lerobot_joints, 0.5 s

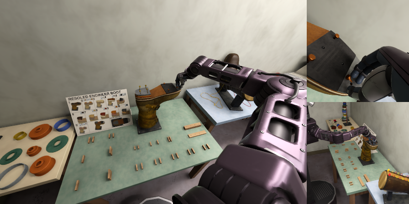R joints -42 103 43 92 79 -53 33, 514 -454 342, 6 -1 -100, 96 -26 6, 12, tips 13 27 104, 19 52 104, 6 49 104, -8 36 48, -18 35 44. Torso joints 631. Base. Camera 124 -45 681, 66 -38 -65, -50 -87 0
{"j1.pos": -42.2, "j2.pos": 102.9, "j3.pos": 42.6, "j4.pos": 92.5, "j5.pos": 78.6, "j6.pos": -53.4, "j7.pos": 33.0, "grip.pos": 14, "thumb_x.pos": 12.9, "thumb_y.pos": 26.7, "thumb_z.pos": 103.6, "index_x.pos": 19.3, "index_y.pos": 52.3, "index_z.pos": 104.3, "middle_x.pos": 5.7, "middle_y.pos": 49.4, "middle_z.pos": 104.4, "ring_x.pos": -8.2, "ring_y.pos": 35.8, "ring_z.pos": 48.3, "little_x.pos": -18.2, "little_y.pos": 34.6, "little_z.pos": 44.0, "t1.pos": 631.4, "forward.pos": 0.0, "left.pos": 0.0, "turn_left.pos": 0.0}

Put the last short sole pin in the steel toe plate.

{"j1.pos": -37.4, "j2.pos": 104.4, "j3.pos": 44.0, "j4.pos": 90.7, "j5.pos": 82.0, "j6.pos": -58.7, "j7.pos": 30.1, "grip.pos": 18, "thumb_x.pos": 11.9, "thumb_y.pos": 25.4, "thumb_z.pos": 104.1, "index_x.pos": 20.3, "index_y.pos": 53.3, "index_z.pos": 105.3, "middle_x.pos": 5.7, "middle_y.pos": 53.4, "middle_z.pos": 104.9, "ring_x.pos": -8.2, "ring_y.pos": 34.7, "ring_z.pos": 52.4, "little_x.pos": -17.7, "little_y.pos": 33.6, "little_z.pos": 46.1, "t1.pos": 631.3, "forward.pos": 0.0, "left.pos": 0.0, "turn_left.pos": 0.0}
